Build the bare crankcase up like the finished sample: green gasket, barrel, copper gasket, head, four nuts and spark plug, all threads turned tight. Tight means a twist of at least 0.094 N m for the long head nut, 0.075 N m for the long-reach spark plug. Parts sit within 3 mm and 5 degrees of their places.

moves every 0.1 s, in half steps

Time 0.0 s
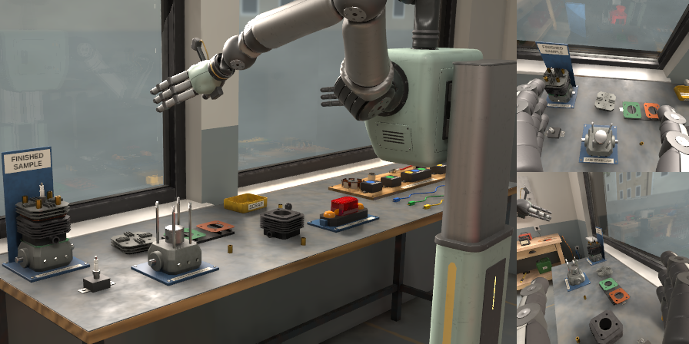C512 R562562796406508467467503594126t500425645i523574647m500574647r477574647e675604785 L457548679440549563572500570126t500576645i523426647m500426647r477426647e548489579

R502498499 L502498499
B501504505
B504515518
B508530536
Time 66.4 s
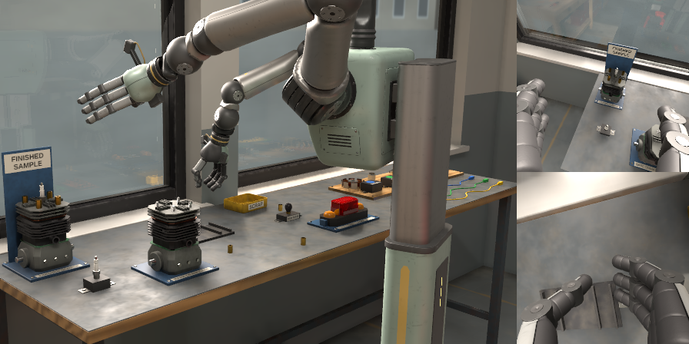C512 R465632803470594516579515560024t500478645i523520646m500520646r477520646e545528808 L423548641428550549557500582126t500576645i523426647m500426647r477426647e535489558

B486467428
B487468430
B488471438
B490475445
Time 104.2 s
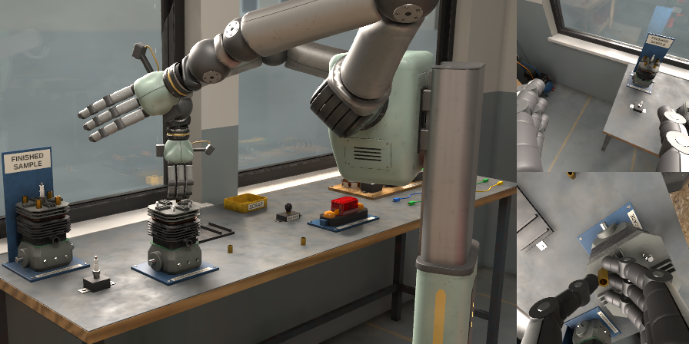C512 R449616704500600500519500402009t500486644i523508645m500513647r477508645e513519733 L436547579422549539544500590126t500576645i523426647m500426647r477426647e558490515

R501498494500604500500t500504499m500496499
R501498494498602501500t500501500m500501500e496510498
Rt500500499i500501500r500501500
R502498496500478500500t500500499e498486488
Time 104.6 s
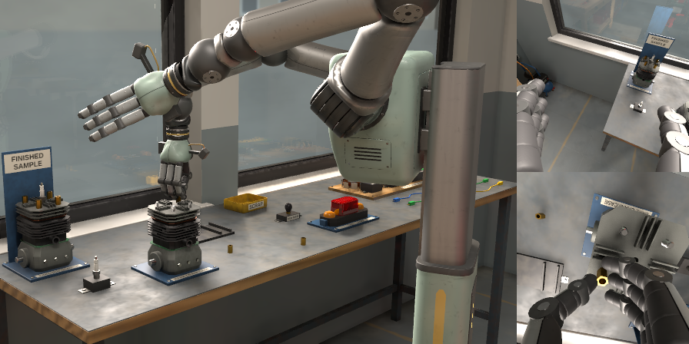C512 R449616703500600500456500410011t500485645i523508645m500514647r477508645e513519733 L436547579422549539544500590126t500576645i523426647m500426647r477426647e558490515

R502500496502418499500t500500499i500502500m500501500r500502500
R503500498503398500500t500499500i500502500m500502500r500502500
R503500498500400500500t500497500i500504500m500504500r500504500
R503498498500400500500
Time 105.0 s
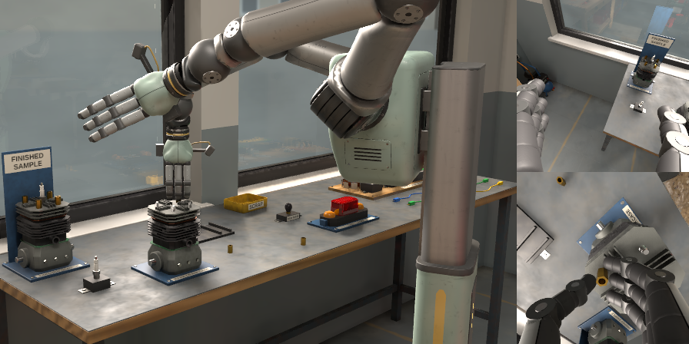C512 R449616703500600500522500403015t500483645i523510645m500515647r477511645e514514731 L436547579422549539544500590126t500576645i523426647m500426647r477426647e558490515

R503500498500400500500
R504500499502398499500i500503501r500503501
R504500499502400499500i500503501r500503501e497498493
R503500498500400500500i500504501r500504501e496506498
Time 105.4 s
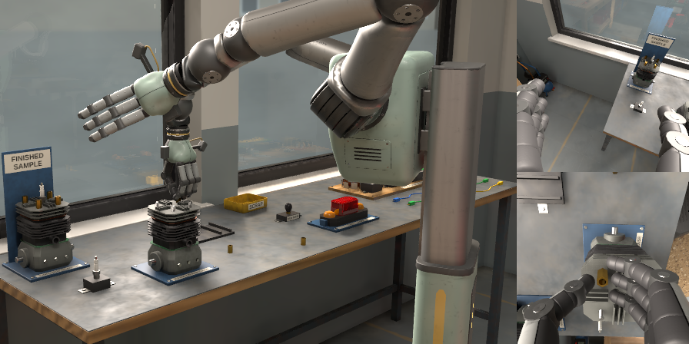C512 R449615703500600500583500444019t500481645i523514645m500518647r477514646e514510729 L436547579422549539544500590126t500576645i523426647m500426647r477426647e558490515

R502500499500396500500t500503500i500499501m500496500r500499501e496512501
R502500499501398502500t500504500i500497501m500494500r500497501e496510498
R502500499501422502500e496512501
R503498498500460500500t500504500i500496500m500495499r500496500
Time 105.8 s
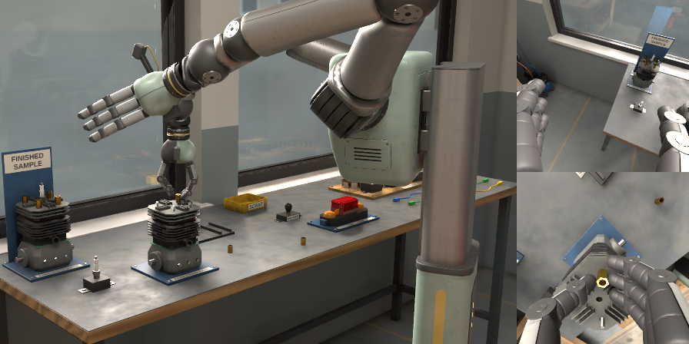C512 R449616704499600500599501511012t500484645i523513647m500514647r477513647e514511729 L436548579422549539544500590126t500576645i523426647m500426647r477426647e558490515

Rt500501500i500500499m500499499r500499500
Rt500503498i500499499m500497498r500498499
Rt500507497i500498499m500496498r500497498
R502500496t500513494i500494498m500492497r500494497
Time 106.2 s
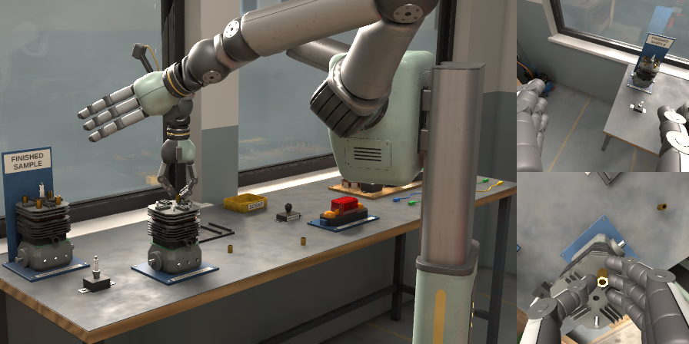C512 R449616704500600499599500515010t500485644i523511646m500513646r477510645e514511730 L436548579422549539544500590126t500576645i523426647m500426647r477426647e558490515

R502500496500504500500t500521490i500490497m500488496r500491496
R502500496500514500500t500522488i500490496m500486494r500491496
R502500496500526500500t500522489i500492497m500484494r500492497
R503500498500536500500m500482493
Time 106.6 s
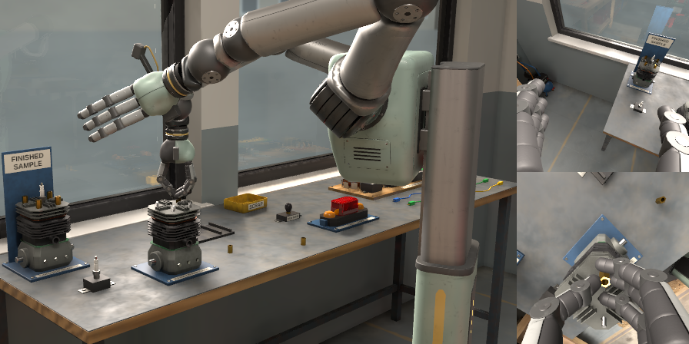C512 R449616703500600499600500502007t500490643i523500642m500514647r477500641e514512730 L436548579422549539544500590126t500576645i523426647m500426647r477426647e558490515

R503500498500540500500
R503500498500540500500t500519490m500480492
R503500498500540500500i500499500m500479492r500499500
R502500496501540502500
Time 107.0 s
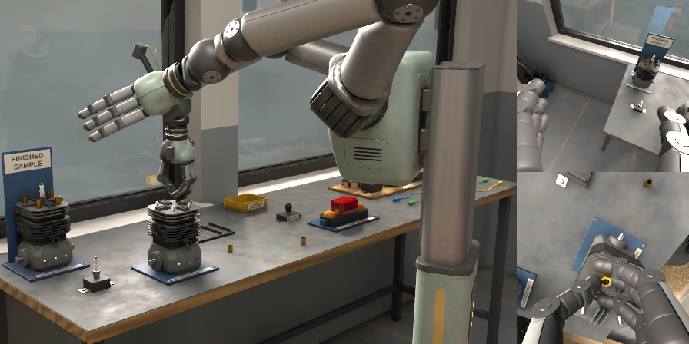C512 R449616704500600500596500473007t500490643i523499641m500515647r477498641e514514731 L436547579422549539544500590126t500576645i523426647m500426647r477426647e558490515

R502500496501540502500
R502500496500538500500
R500500497500538500500i500499500m500478491r500499500
R500500497500538500500
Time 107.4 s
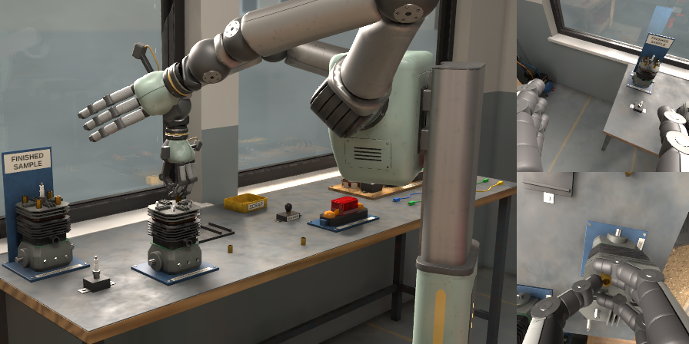C512 R449616704500600500584500446007t500491643i523498641m500515648r477498641e513517732 L436547579422549539544500590126t500576645i523426647m500426647r477426647e558490515

R502500499501540502500
R500500500501540502500
R500500500500538500500t500518491m500476490
R500500500500538500500
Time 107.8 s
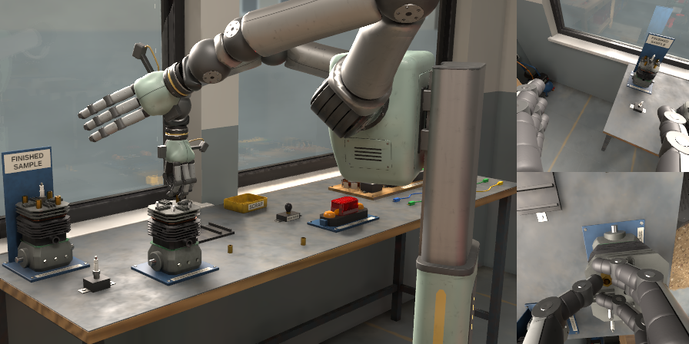C512 R449616704500600500565499424007t500491643i523498641m500516648r477497641e513519733 L436547579422549539544500590126t500576645i523426647m500426647r477426647e558490515

R502500499501540502500
R502500499501540502500
R502500499501538502500e499502498
R502500499501538502500e498496494
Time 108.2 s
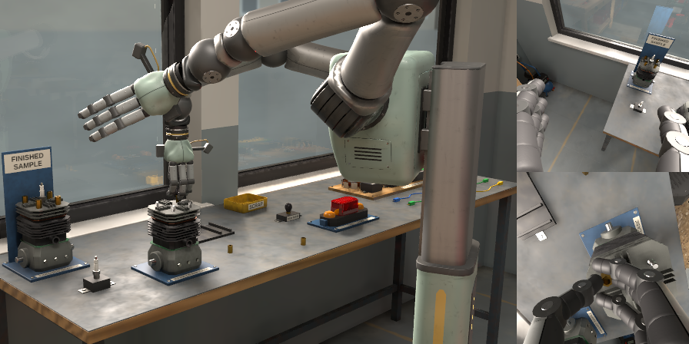C512 R449616704500600500541500409007t500491643i523498641m500516648r477497641e513520734 L436547579422549539544500590126t500576645i523426647m500426647r477426647e558490515

R502500499501540502500
R502500499500534500500i500499500m500474489r500499500
R502500499500522500500
R500500497501516502500
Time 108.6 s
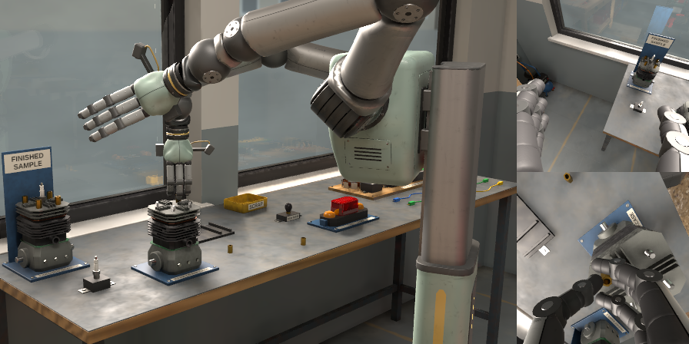C512 R449616705500600500520499402007t500491643i523497641m500516648r477497641e513521734 L436547579422549539544500590126t500576645i523426647m500426647r477426647e558490515

R500500497501514502500
R502500499501512502500e496502495
R502500499501512502500
R502500499500498500500
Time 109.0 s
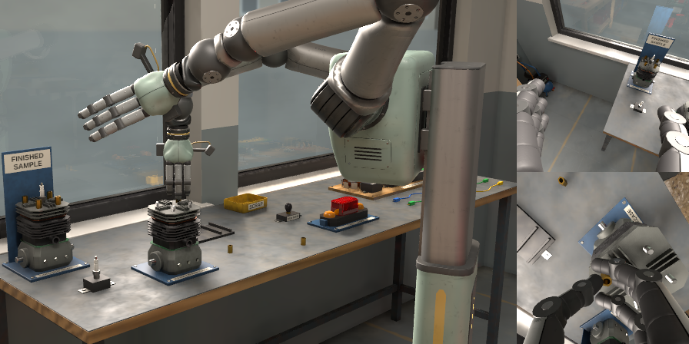C512 R449616705500600500512500401007t500491643i523497641m500516648r477496641e514520735 L436547579422549539544500590126t500576645i523426647m500426647r477426647e558489515

hold
hold
hold
hold
R502500496501512502500
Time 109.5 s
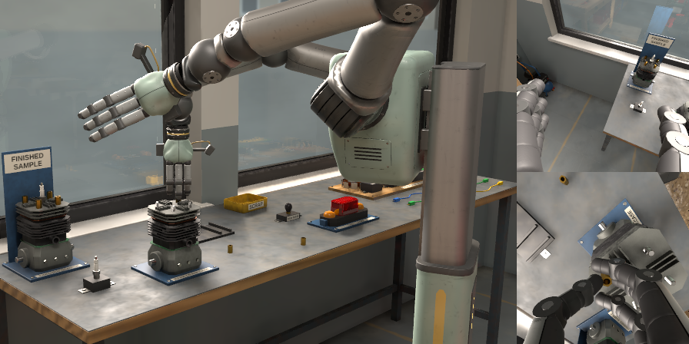C512 R449616705500600499515499401007t500491643i523497641m500516648r477496641e514520735 L436547579422549539544500590126t500576645i523426647m500426647r477426647e558489515

R502500496500524500500e495500491
R502502496500528500500
R502502496503526500500t500518491m500473488
R502502496502516499500
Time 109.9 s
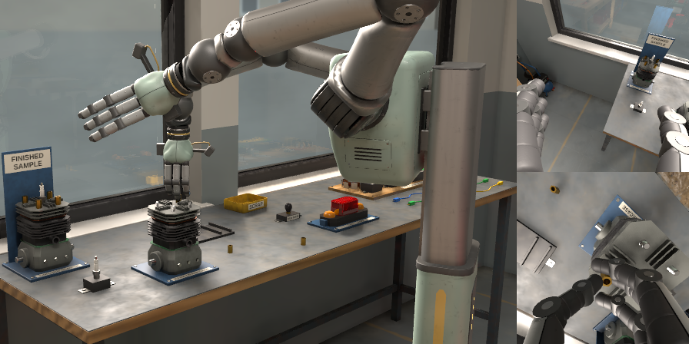C512 R449616704500600500496500400007t500491644i523497641m500516648r477496641e514520734 L436547579422549539544500590126t500576645i523426647m500426647r477426647e558490515

R499502496500506500500
hold
hold
R502502496500512500500
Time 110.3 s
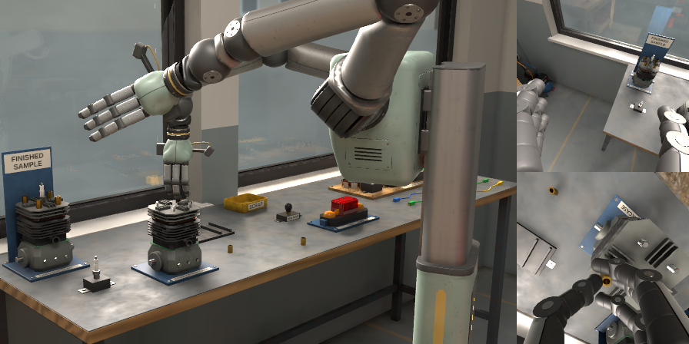C512 R449616704500600499494499400007t500491644i523497641m500516648r477496641e514520734 L436547579422549539544500590126t500576645i523426647m500426647r477426647e558490515

R502502496500522500500e495502494
R502502496503518500500
hold
R500502497500502500500
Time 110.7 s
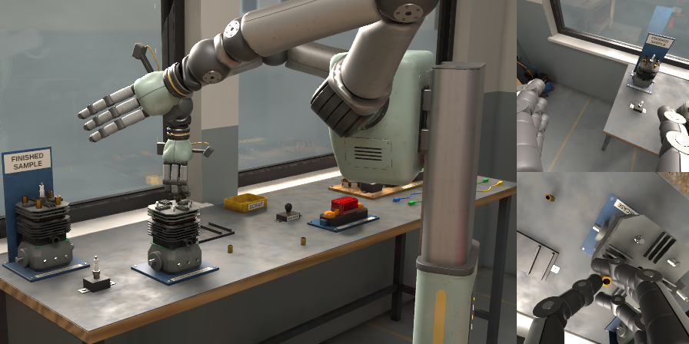C512 R450616704500600500484500401008t500491644i523497641m500516648r477496641e514519734 L436547579422549539544500590126t500576645i523426647m500426647r477426647e558489515

hold
hold
R501502494501512502500
R501502494501520502500
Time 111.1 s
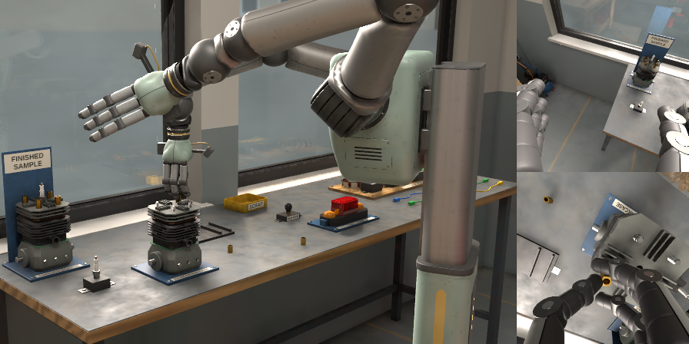C512 R450616704500600500479500402008t500491644i523497641m500516648r477496641e514520734 L436547579422549539544500590126t500576645i523426647m500426647r477426647e558489515

R501502494500516500500
hold
hold
Rt500514493m500481492
R499502493t500505498m500492498
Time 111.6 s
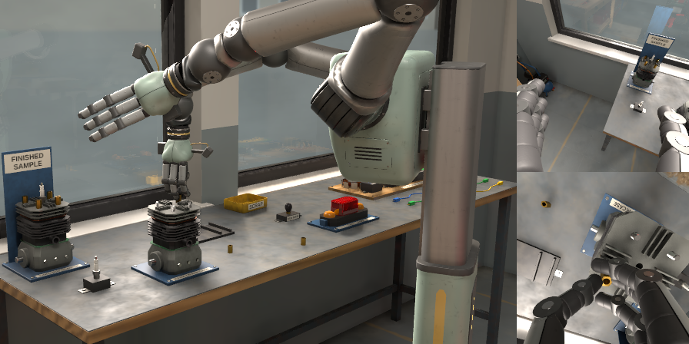C512 R450616704500600499474499403008t500490644i523497641m500516648r477496641e514520735 L436547579422549539544500590126t500576645i523426647m500426647r477426647e558489515

Rt500499500m500500501
R499500493i500501500m500501500r500501500
R501500492t500500499i500502500r500502500
R503500490t500500499m500501499
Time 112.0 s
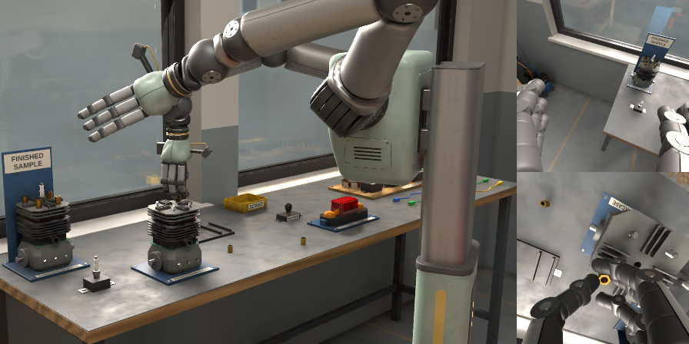C512 R449616704500600500474500403012t500487645i523498641m500517648r477497641e513520734 L436547579422549539544500590126t500576645i523426647m500426647r477426647e558489515

Rt500499499i500504500m500503499r500504500
R504500492t500495499i500512502m500506499r500512502
R502500493t500492500i500516504r500517504
Rt500491500i500516504m500502500r500516505
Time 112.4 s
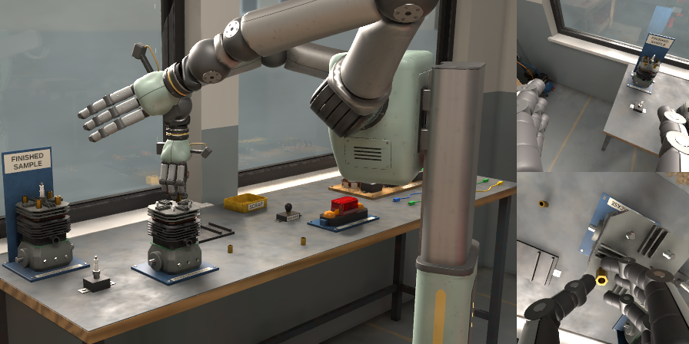C512 R449616703500600499474499403023t500481644i523510644m500522647r477509643e513520734 L436547579422549539544500590126t500576645i523426647m500426647r477426647e558489515

Ri500511503m500499499r500511503
Rt500499500m500497500r500506502
Ri500503501r500504501
Ri500502501m500498500
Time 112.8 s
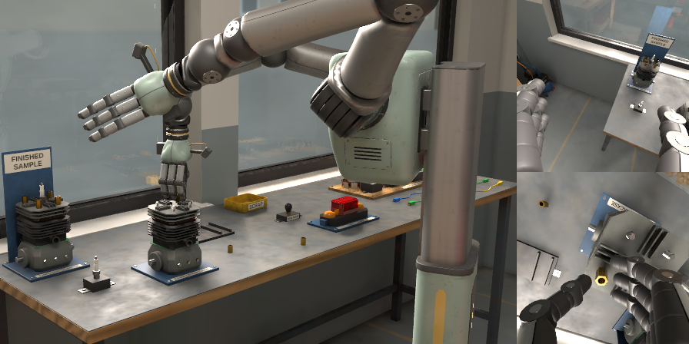C512 R449616703500600499474499403024t500478644i523518646m500520647r477518646e513520734 L436547579422549539544500590126t500576645i523426647m500426647r477426647e558489515

R503500498
R504500499
hold
hold
hold
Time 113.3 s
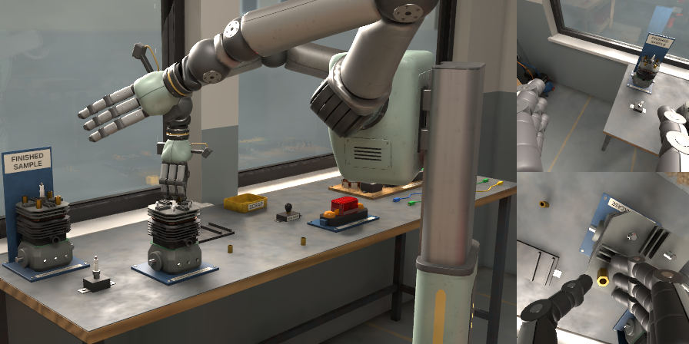C512 R449616703500600499474499403023t500479644i523518647m500519647r477519646e513520734 L436547579422549539544500590126t500576645i523426647m500426647r477426647e558489515

R503480498i500502500m500501500r500501500e501482492
R507460499501498502500e509462495
R523454510503488513500i500501500e533456532
R542462523504476525500e557466572
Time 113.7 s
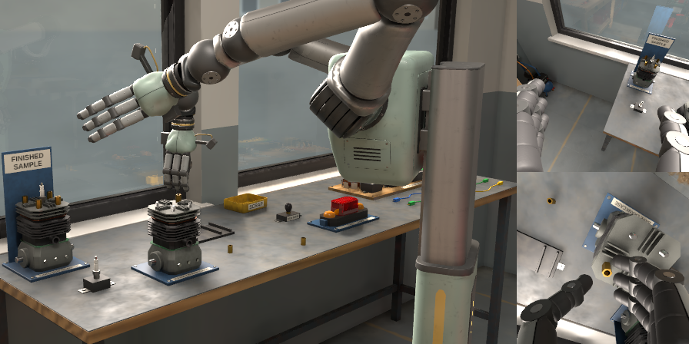C512 R452608705493600501480500402024t500479644i523520647m500520647r477520646e517513737 L436548579422549539544500590126t500576645i523426647m500426647r477426647e558490515

R557482536509464534500e576488598
R567502542515454542500e587504602
R568522540522446537500e580516587
R564534536527442527500e565522566
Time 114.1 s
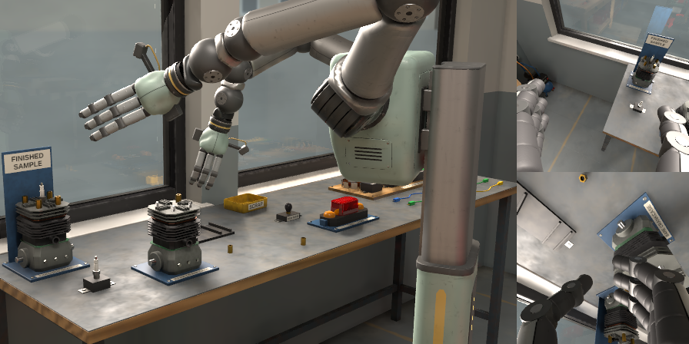C512 R465610715466594505515511402024t500479644i523520647m500520647r477520646e535511757 L436547580422549539545500590126t500576645i523426647m500426647r477426647e558490515

R557544533530438512500e549518545
R553552532532438498500
R551560531532436492500
R547568529530434489500e521548529
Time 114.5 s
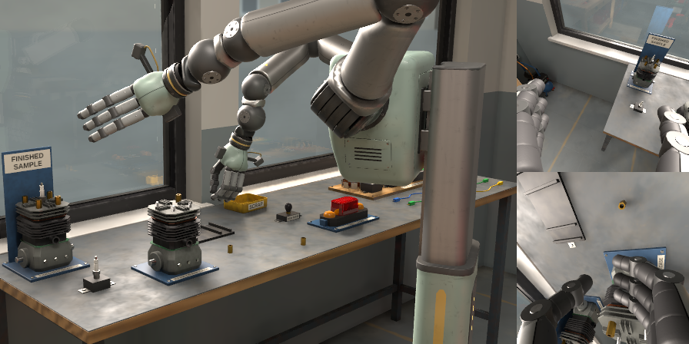C512 R476622723462592509558531425024t500479644i523520647m500520647r477520646e542515764 L436548579422549539544500590126t500576645i523426647m500426647r477426647e558490515

R538572526525436483500e514562527
R529572523519440472500e498556514
R521576517511442463500e483550501
R514578512503446456500e463552486
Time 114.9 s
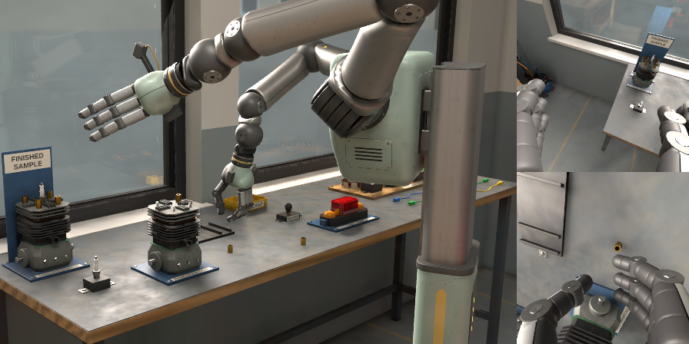C512 R482638728480598506590521461024t500479644i523520647m500520647r477520646e542526767 L436547579422549539544500590126t500576645i523426647m500426647r477426647e558490515

R511578507498456458500
R505574503494470467500
R504560502495484481500e472548484
R503540500498494494500e491548495 Le480496501
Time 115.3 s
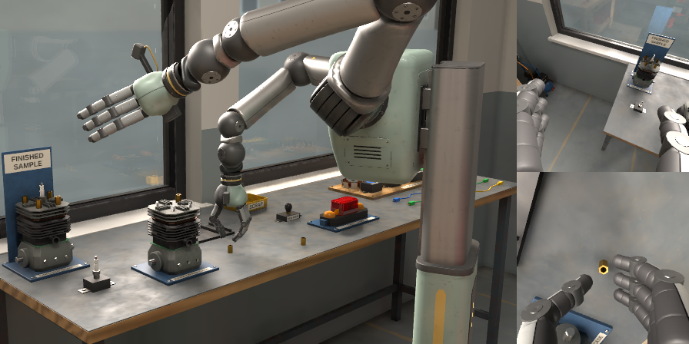C512 R483652729500600500598500479024t500479644i523520647m500520647r477520646e534536762 L436547579422549539544500590126t500576645i523426647m500426647r477426647e557489515

R504520499e500530500
Re500514500
hold
hold
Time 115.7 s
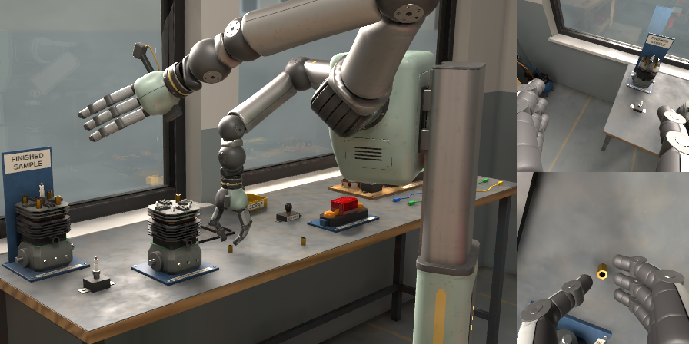C512 R484654729500600500598500479024t500479644i523520647m500520647r477520646e534539763 L436547579422549539544500590126t500576645i523426647m500426647r477426647e558490515

hold
R500500497
R502508496m500499500
R502524496t500502500i500498500m500498500r500499500
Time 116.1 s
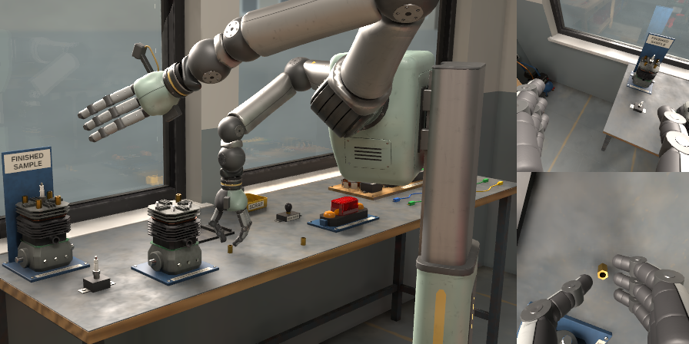C512 R484656729500600500598500479024t500479644i523520647m500520647r477520646e534539763 L436547579422549539544500590126t500576645i523426647m500426647r477426647e558490515

R502528496t500500501
R502522499500502500500t500501500
R502512499t500503500i500498500m500498500r500498500
Rt500501500i500501500m500500499r500499500
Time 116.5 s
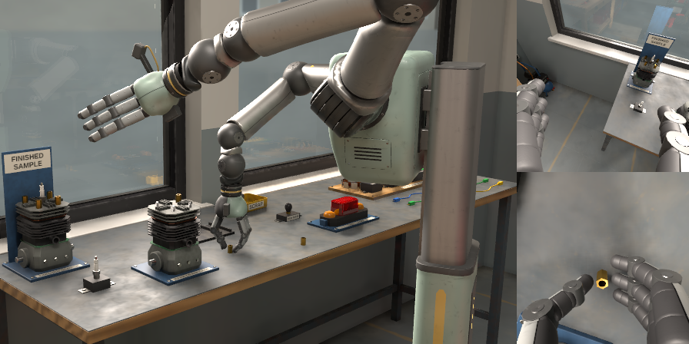C512 R484660729500600500598500478020t500480645i523518647m500518647r477518646e533543762 L436547579422549539544500590126t500576645i523426647m500426647r477426647e558490515

Ri500501500m500501500
Rt500501500i500498500m500498500r500499500
R500500497t500505500i500495500m500496500r500496500
Rm500495500
Ri500495500m500495500r500496500
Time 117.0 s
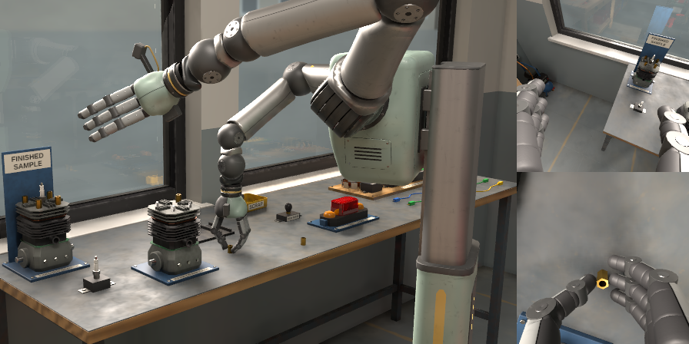C512 R484660729500600500598500478013t500484645i523514647m500514646r477515646e533543762 L436547579422549539544500590126t500576645i523426647m500426647r477426647e558490515

Rt500504500i500496500m500496500r500496500
Rt500502499i500498499m500499499r500499500
Rt500503499
Rt500504499i500499499m500498499r500499500
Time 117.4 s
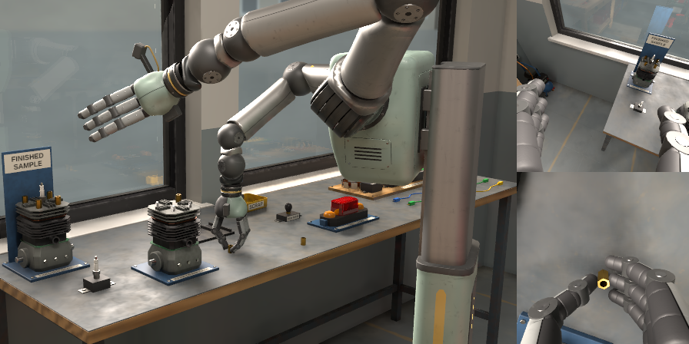C512 R484660729500600500598500478011t500486645i523512646m500514646r477513646e533543762 L436547579422549539544500590126t500576645i523426647m500426647r477426647e558490515

Rt500503499i500499500
Rm500496499
hold
R503496498
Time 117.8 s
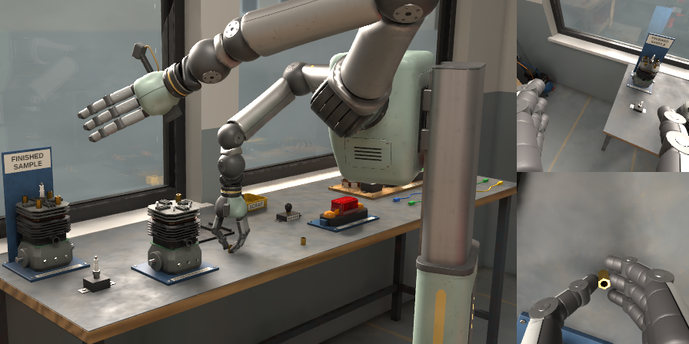C512 R484660729500600500598500478010t500487644i523511646m500514647r477512646e533543762 L436547579422549539544500590126t500576645i523426647m500426647r477426647e558490515

R503478498m500496499
R502456496501496502500
R501434494506484511500
R501418492509470521500
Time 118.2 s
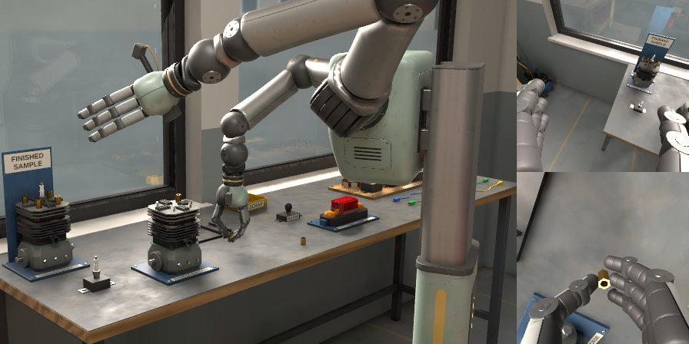C512 R483649728494600502599506486010t500487644i523511646m500514647r477512646e535538764 L436548579422549539544500590126t500576645i523426647m500426647r477426647e558490515

R499410486515456532500
R496414483520446535500
R493420478525440534500e530454512
R489424473528438532500
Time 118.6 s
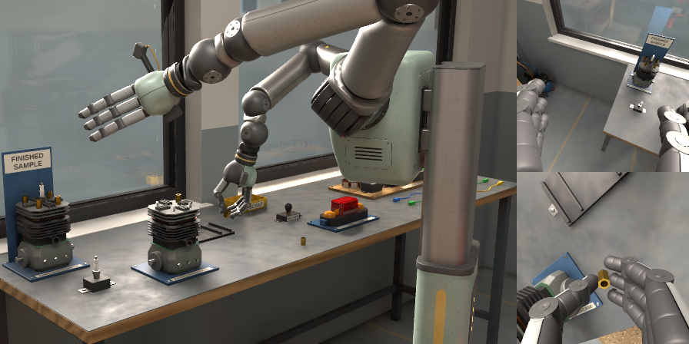C512 R481631725467594509591529529010t500487644i523511646m500514647r477512646e544526768 L436547579422549539544500590126t500576645i523426647m500426647r477426647e558490515

R482426468529436520500
R478430463527436509500
R473434460527434502500
R472440456529434498500e484458477
